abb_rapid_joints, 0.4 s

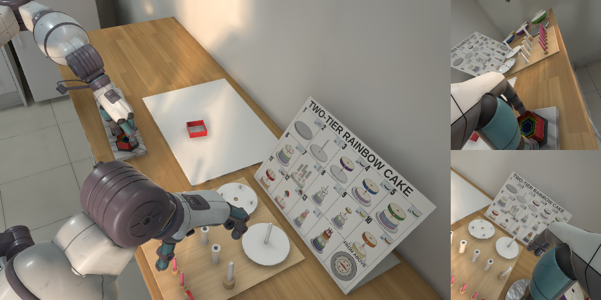R joints 132 100 -61 115 -86 87 -165, 518 -583 1126, 0 0 -100, 100 0 0, 119, tips 21 -14 152, 30 130 154, 6 130 155. L joints 131 48 -91 131 79 -49 17, 574 -23 912, 10 -8 -99, -33 94 -11, 31, tips 21 -23 153, 22 -92 155, 9 -55 80. Torso joints 286. Base. Camera 339 -887 1711, 42 58 -70, 84 -54 6
T_ROB_R: MoveAbsJ [131.8,100.3,-60.6,114.5,-85.7,86.6,-164.6], vmax, fine, tool0;
T_ROB_R: g_MoveTo 119.0;
T_ROB_R: Set_thumb [21.3,-13.6,151.9];
T_ROB_R: Set_index [29.9,129.6,153.6];
T_ROB_R: Set_middle [5.8,130.3,154.5];
T_ROB_L: MoveAbsJ [130.6,47.9,-91.1,130.9,78.6,-48.9,16.9], vmax, fine, tool0;
T_ROB_L: g_MoveTo 30.6;
T_ROB_L: Set_thumb [20.7,-22.8,153.3];
T_ROB_L: Set_index [21.6,-92.5,154.6];
T_ROB_L: Set_middle [8.5,-55.2,79.6];
Set_torso [286.2];
Set_base [0.0,0.0,0.0];

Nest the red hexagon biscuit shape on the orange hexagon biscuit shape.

T_ROB_R: MoveAbsJ [131.7,100.3,-60.7,114.4,-85.8,86.6,-164.6], vmax, fine, tool0;
T_ROB_R: Set_thumb [21.2,-13.5,151.9];
T_ROB_R: Set_index [30.0,129.5,153.6];
T_ROB_L: MoveAbsJ [129.8,47.8,-91.3,130.7,77.8,-48.6,16.9], vmax, fine, tool0;
T_ROB_L: g_MoveTo 15.4;
T_ROB_L: Set_thumb [22.7,-31.8,152.3];
T_ROB_L: Set_index [22.6,-83.7,153.4];
T_ROB_L: Set_middle [8.5,-56.2,78.6];
Set_base [0.0,-0.1,0.0];
